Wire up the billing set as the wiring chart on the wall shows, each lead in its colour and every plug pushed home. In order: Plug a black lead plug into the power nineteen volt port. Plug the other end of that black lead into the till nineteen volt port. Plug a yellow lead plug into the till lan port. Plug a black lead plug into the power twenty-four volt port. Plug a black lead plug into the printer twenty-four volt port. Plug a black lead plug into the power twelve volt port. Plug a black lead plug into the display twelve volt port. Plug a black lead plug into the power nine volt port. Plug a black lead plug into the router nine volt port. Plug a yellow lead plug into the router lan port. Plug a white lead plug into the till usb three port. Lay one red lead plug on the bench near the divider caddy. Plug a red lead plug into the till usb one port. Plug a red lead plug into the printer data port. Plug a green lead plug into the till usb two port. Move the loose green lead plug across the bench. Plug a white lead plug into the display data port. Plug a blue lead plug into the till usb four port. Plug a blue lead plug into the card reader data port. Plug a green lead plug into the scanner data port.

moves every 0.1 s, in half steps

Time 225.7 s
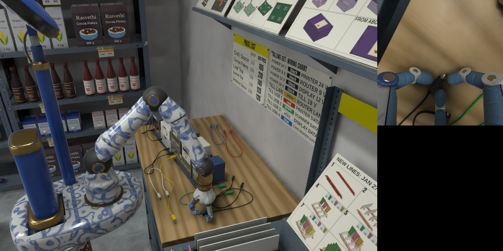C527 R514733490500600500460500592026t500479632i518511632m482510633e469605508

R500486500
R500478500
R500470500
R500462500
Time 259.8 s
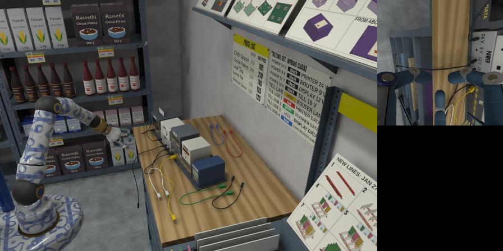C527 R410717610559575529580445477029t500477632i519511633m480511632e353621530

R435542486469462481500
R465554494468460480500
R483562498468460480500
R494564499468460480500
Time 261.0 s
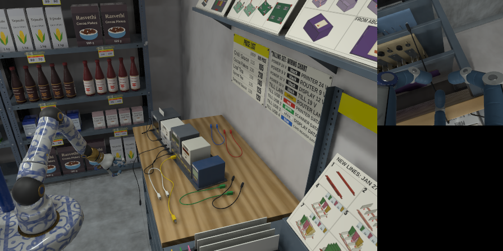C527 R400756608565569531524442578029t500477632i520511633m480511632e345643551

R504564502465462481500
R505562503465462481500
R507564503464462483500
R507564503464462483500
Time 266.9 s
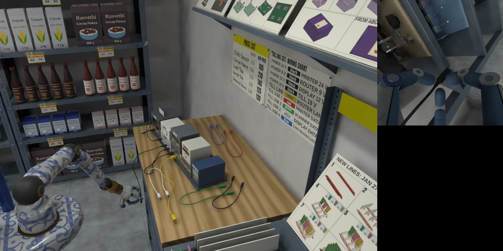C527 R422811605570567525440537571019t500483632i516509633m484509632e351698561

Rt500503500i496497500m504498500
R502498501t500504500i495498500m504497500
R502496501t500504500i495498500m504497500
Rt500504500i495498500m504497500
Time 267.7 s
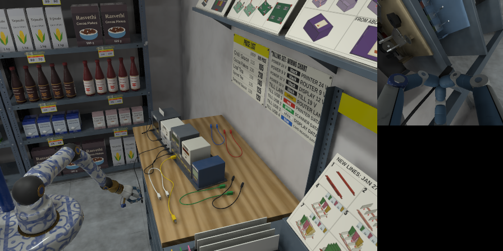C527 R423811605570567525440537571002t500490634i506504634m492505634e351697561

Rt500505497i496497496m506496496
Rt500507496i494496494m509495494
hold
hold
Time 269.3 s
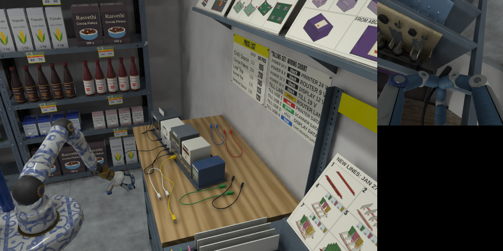C527 R414777597567569527476485596000t500491633i505503632m492506634e351659557

R494426484536538517500
R496426485536538517500
R498426486536538517500
R498424486536538517500
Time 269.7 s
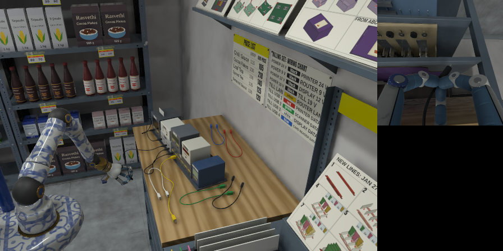C527 R413763594566570527503461592000t500491633i505503632m492506634e355642549

R502422487536538517500
R505420489536538517500e502436450
R509418491536538517500e499440446
R511418492536538517500e500444445
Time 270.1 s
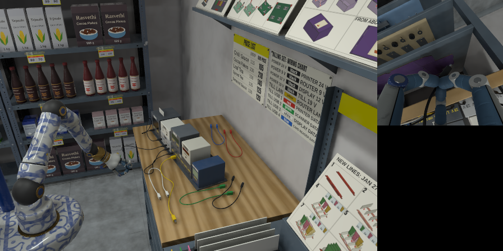C527 R413743591565571528538438569000t500491633i505503632m492506634e356628537

R512418490536538517500
R511416492536538517500
R511416492536538517500
R511418492533538518500
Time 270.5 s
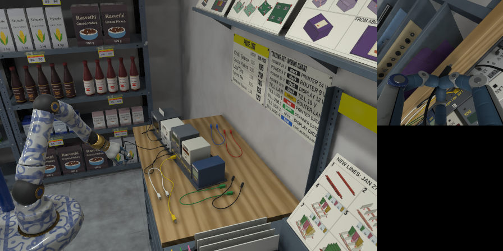C527 R416725590563572529562430535000t500491633i505503632m492506634e356617524

R511418492533538518500
R512418495535540519500
R521424494533540518500
R536434495532538518500
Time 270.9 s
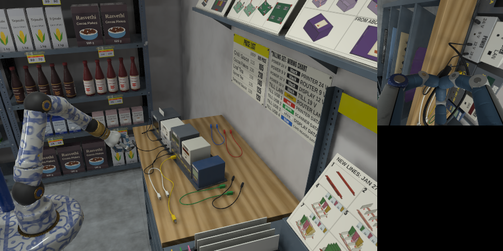C527 R419708588562573529577436496000t500491633i505503632m492506634e355610512

R562454501532536516500
R586472506531536515500
R599488511527532513500
R604496510526530510500
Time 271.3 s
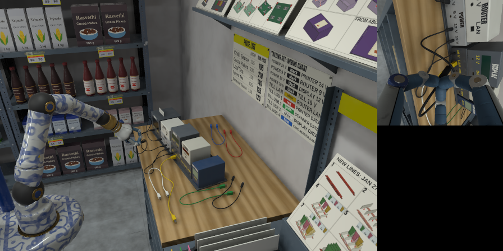C527 R433701589561574529578449465000t500491633i505503632m492506634e361611512

R600502509524526510500
R596506509521524508500
R582514511517518506500
R565522514512512503500
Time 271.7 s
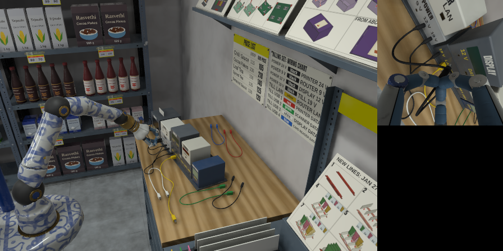C527 R456702592561574529572464441000t500491633i505503632m492506634e372618517

R543526512506506501500
R524528510
R511518505
R504506502
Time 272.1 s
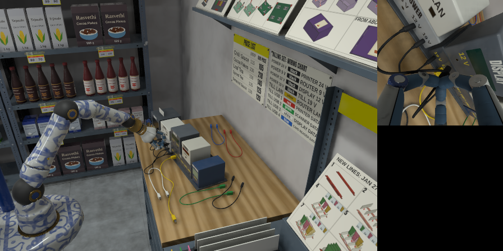C527 R463707594561573529570466438000t500491633i505503632m492506634e377623521

hold
hold
hold
R505500503500508500500
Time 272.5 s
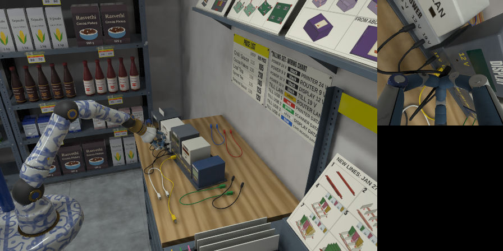C527 R463707594562573530570466438000t500491633i505503632m492506634e377623521

R510500507499516502500t500514489i485491486m517489484
R513502511499516502500i484491485m518488483
R514500507501516503500
R511500505
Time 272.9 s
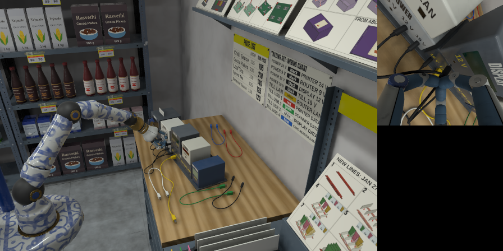C527 R466708595563574522563467430000t500491633i505503632m492506634e378626525

R509500504
R509500504
R509500504
R512498503
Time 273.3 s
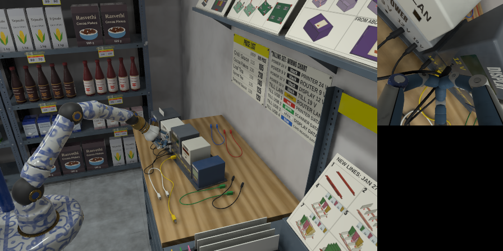C527 R467708596563574521563467429000t500491633i504502632m492506634e379628526

R513500504
hold
hold
hold
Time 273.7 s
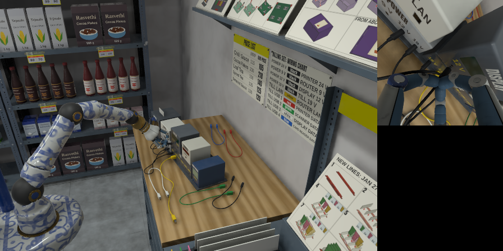C527 R467707597563574522563467429000t500490633i504502632m492505633e380628526

R508502497501496494500
R503500495503490488500
R497498496503486488500
R493500497504486491500
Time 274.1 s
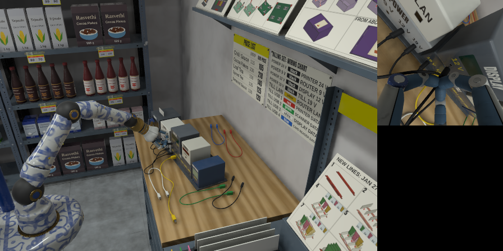C527 R467707596566570527565464433000t500491633i504502632m492505634e376626526

R496500498503492495500
R504498502
R509500504
R510500503
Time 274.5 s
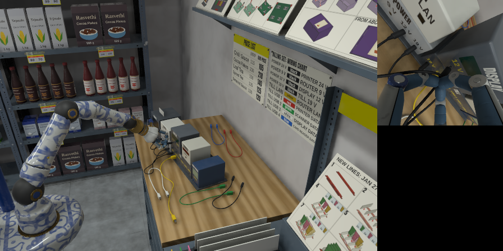C527 R467707596567568530566464435000t500490633i504502632m492505634e375625526

R509500504t500514490i486492487m517489485
R511500505t500515489i484491486m519489483
hold
hold
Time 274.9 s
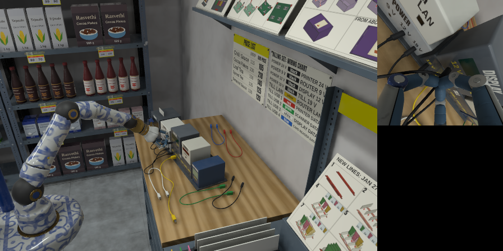C527 R468707597567568530566464435000t500490634i504502632m492505634e376626526

hold
R512502503
R513502504
R514502503
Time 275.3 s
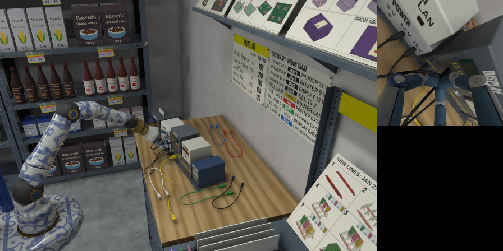C527 R468707597567568530566464435000t500490634i504502632m492505634e376626526

hold
hold
R501506494500498500500
R491510487499496502500
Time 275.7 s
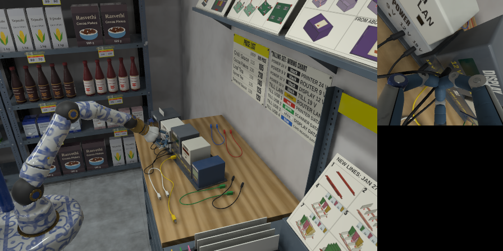C527 R468707596566568530567464435000t500491634i504502632m492505634e376626526

R494508490
R501500498t500512491i488493489m515490487
R507502503i488493490
R509502504i487493489
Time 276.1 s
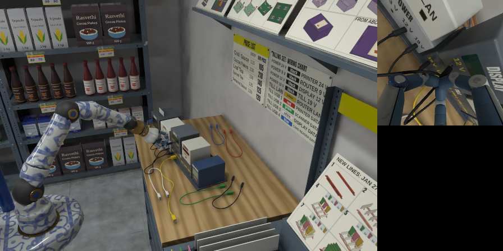C527 R468708596565569531568464436000t500491634i504502632m492505634e376625526

R512500503t500513490i486492488m517489485
R513498504t500515489i484491486m519488483
Rt500515488i484491485m520488482
hold
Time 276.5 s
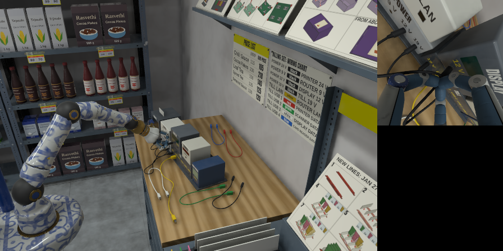C527 R468708596565569531568464436000t500491634i504502632m492505634e377626526

hold
R512502503
R513502504
hold
hold
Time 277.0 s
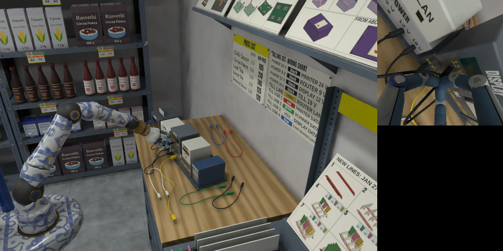C527 R469708596565569531568464436000t500491634i504502632m492505634e378626526

hold
hold
R507500503
R509500504
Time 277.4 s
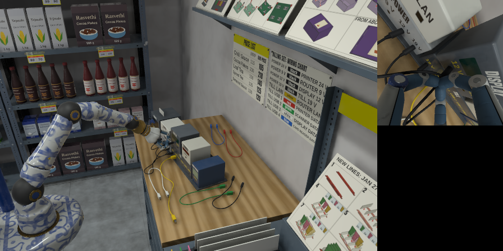C527 R469708596565569531568464436000t500491634i504502632m492505634e378626526

R513502504
R515502505
hold
hold
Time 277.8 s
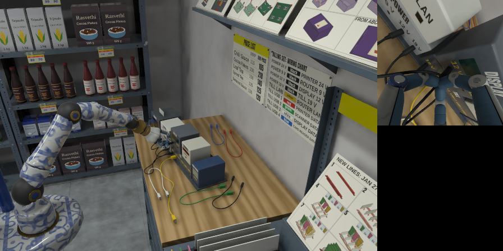C527 R469708597565569531568464436000t500490634i504502632m492505634e379627526

R508502502
R504502500502500501500
R506504501513500506500
R509504500520500510500
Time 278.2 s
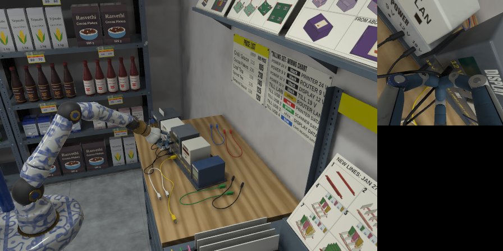C527 R469708596563569535569470434000t500491634i504502632m492505634e379626524

R510502503504500502500
R509502504482500491500e499512515
R508502506473500487500
R508502506477502489500
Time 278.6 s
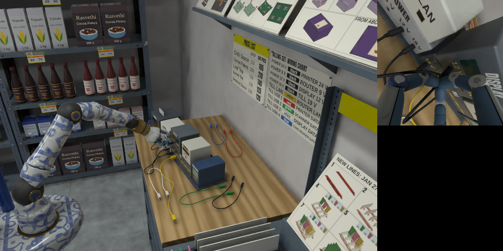C527 R469708597567569527567459438000t500491634i504502632m492505634e379627526

R511502505495502497500
R513502502515500505500
R517502502515500505500
R517502506
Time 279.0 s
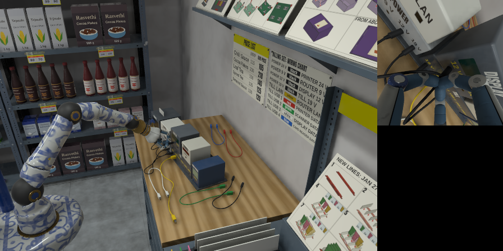C527 R469708597566569530568464436000t500490634i504502632m491505634e379627526

R517504506502500501500
Rm520489482
hold
hold
R508504502t500514489i486492487m518490484
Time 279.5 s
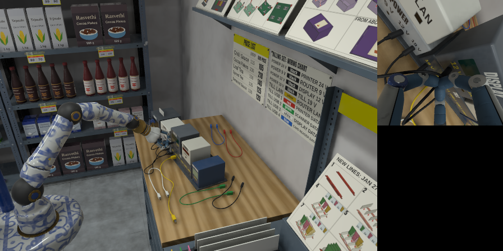C527 R470708597565569531568464436000t500490634i504502631m491505634e379627525

R501504498t500505494i496498494m509495491
R499504497t500496498i507504500m498502497
R499502497t500492500i511507501m493504499
Rt500491501i511507503m492504501
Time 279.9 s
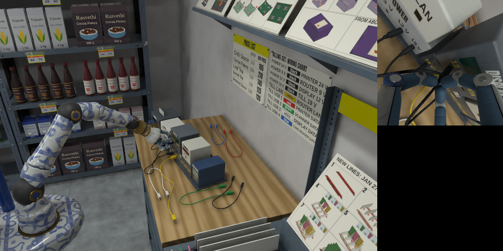C527 R470708596565569531568464436011t500485632i511506631m488507632e379626525

R497498501t500495501i507504502
R496494500
R495486497499500502500
R494476495496500509500m500500499
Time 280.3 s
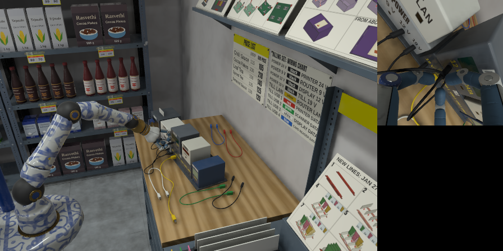C527 R468706596565570530568465436020t500482633i516509633m484509633e378625524

R492466494491500518500
R486456493490500522500
R478454491490500522500
R483470494m500500501
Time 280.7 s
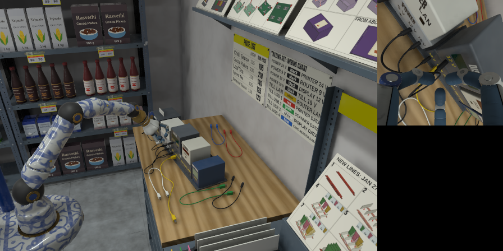C527 R465698594555579525572470438020t500482633i516509633m485509632e383624517

R495488497497500505500
hold
hold
hold
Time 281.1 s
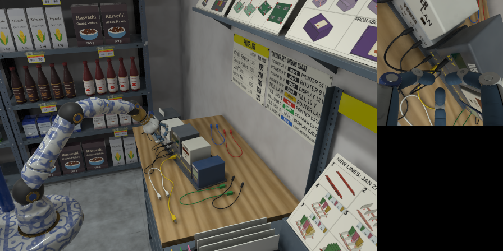C527 R465697594553581524573471438020t500482633i516509633m484509633e383623517

R500490500e504490497
R500476500e504476497
R500462500e501462498
R500450500e499456497
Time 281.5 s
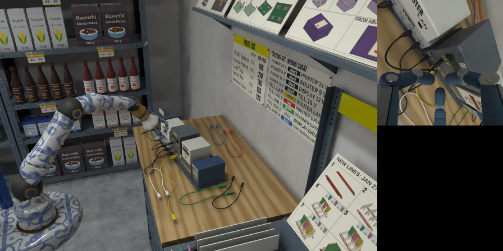C527 R465692594553581524573471438020t500482633i516509633m484509633e384619516

R500446500e497456496
R500454500e498458499
R500458500e500458500
R500460500e500458500
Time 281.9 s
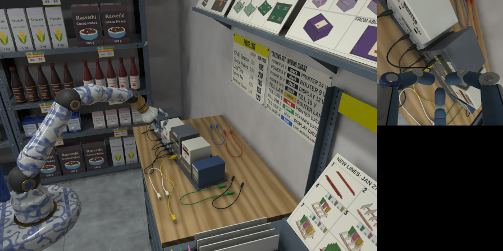C527 R465681594553581524573471438020t500482633i516509633m484509633e383609516

R500460500e500458500
R500468500e500460500
R500482500e500472500
hold
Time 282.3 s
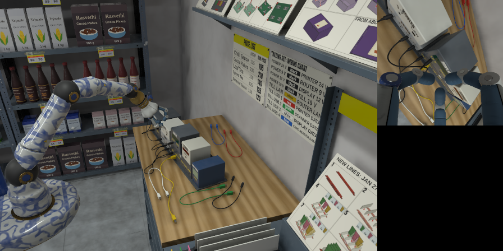C527 R465675594553581524573471438020t500482633i516509633m484509633e384601517

hold
hold
hold
hold
B501500500
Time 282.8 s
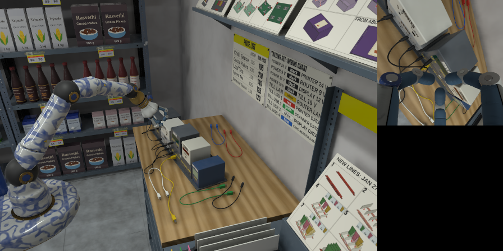C527 R465675594553581524573471438020t500482633i516509633m484509633e384601517

B505501500
B511502500
B517502500
B522502500
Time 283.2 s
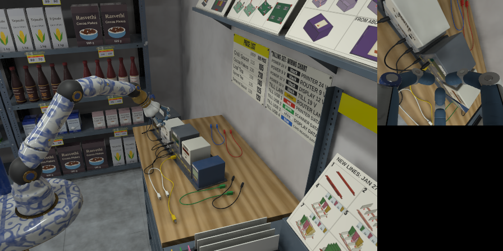C527 R467675596553581524573471438020t500482633i516509633m484509633e387601519

B526503500
B531504500
B535504499
B537505499
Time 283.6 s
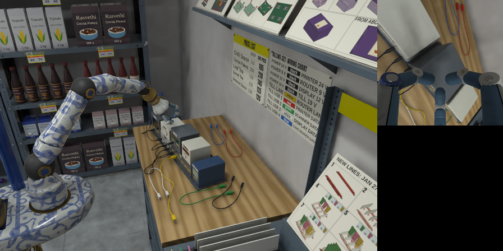C527 R480675604553581524573471438020t500482633i516509633m484509633e399601526

B540505500
B542505500
B543505500
B543506499
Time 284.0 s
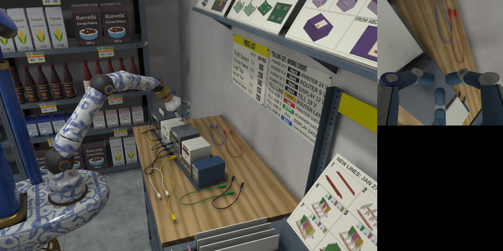C527 R495675613553581524573471438020t500482633i516509633m484509633e414601536

R500500500 B543506499
B541505500
B539504500
B537504500
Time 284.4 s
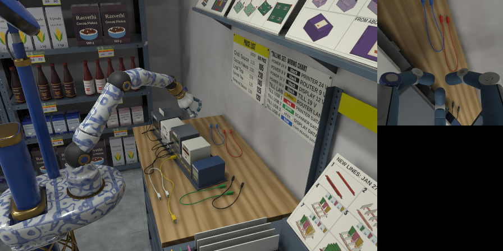C527 R511675623553581524573471438020t500482633i516509633m484509633e430601546

B534504500
B530504500
B525504500
B520503499
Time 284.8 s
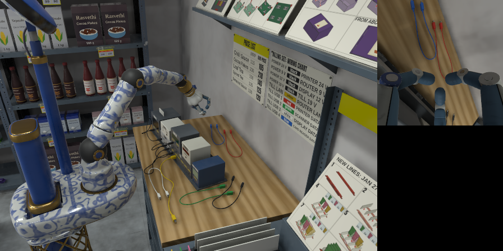C527 R523675630553581524573471438020t500482633i516509633m484509633e441601553

B515502499
B510501500
hold
hold
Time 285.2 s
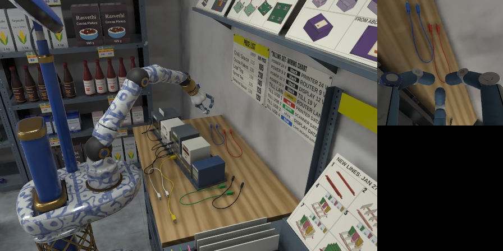C527 R527675633553581524573471438020t500482633i516509633m484509633e445601555

hold
hold
hold
hold
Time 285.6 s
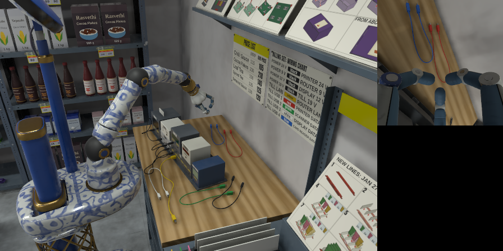C527 R526675633553581524573471438020t500482633i516509633m484509633e445601555

R516516463499494502500t500498500i502501500m498501500
R531532426497486505500t500497500i503502500m497502500
R537536409497484507500
R537534409497484507500
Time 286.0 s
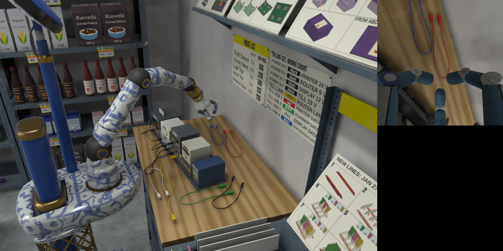C527 R531679622550583526577472443024t500480633i518510633m483510633e449599547

R536532411497482505500
R539530410497482505500
R538530412497484507500
R536530411497484507500e544518428
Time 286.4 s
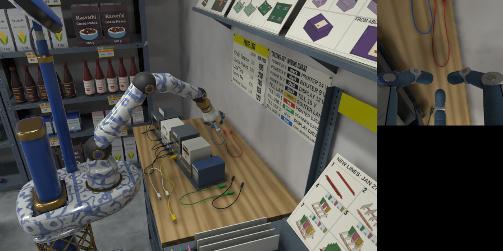C527 R539687600542585530586474455027t500479633i519511633m482511633e456600533

R537530409497484507500
R539528410495484506500
R536530411495482506500
R536530411496482505500
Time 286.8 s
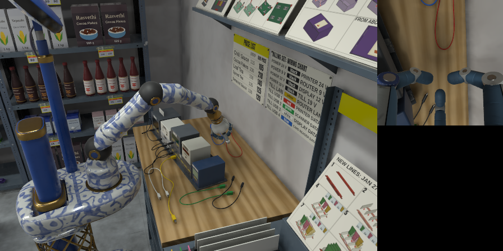C527 R546693583535588532591476466027t500479633i519511633m482511633e465605518

R536530411496484505500
R537530414496484505500
R537530414496484505500e530548443
R536530411495484506500
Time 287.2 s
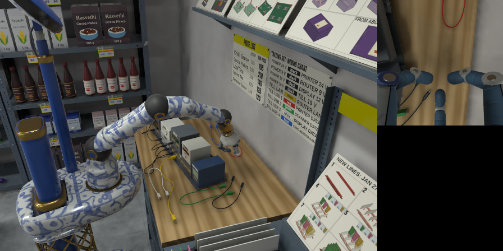C527 R555700561527590533596478480027t500479633i519511633m482511633e471614505

R536532411494484504500
R534536414494484504500
R535542419496484505500
R534550421496486503500
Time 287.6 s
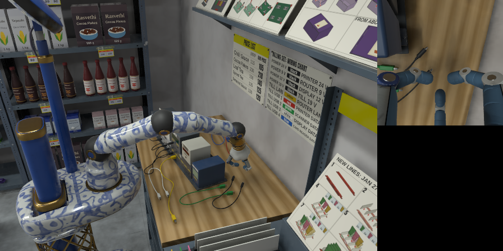C527 R563708542520593533598482494027t500479633i519511633m482511633e477626497

R528552432495488502500
R524550441495490502500
R520542454496492500500
R514532467496494500500
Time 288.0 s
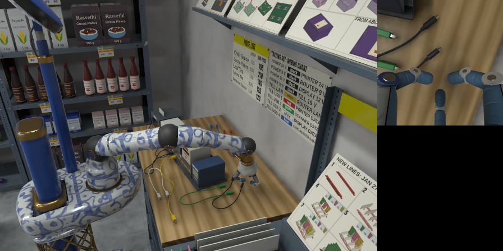C527 R568719528515594531599483502027t500479633i519511633m482511633e481639494

R506516483
hold
hold
hold
